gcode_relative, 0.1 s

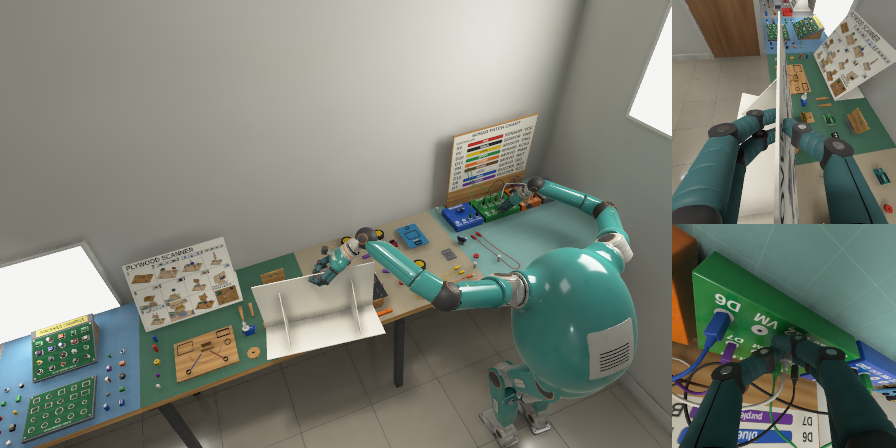R 663 -222 875, 51 23 -83, -57 81 -13, 0, tips 0 -6 143, 12 -5 141, -12 13 147. L 286 850 1216, 15 77 -62, 98 -18 2, 0, tips 0 5 145, 12 -11 145, -12 -6 145. Base. Camera -691 1020 2305, 73 -20 -66, -33 -94 -8

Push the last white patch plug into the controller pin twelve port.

T1 G91 G1 X0.0 Y0.0 Z0.0 A0.0 B0.0 C0.0 S0.1
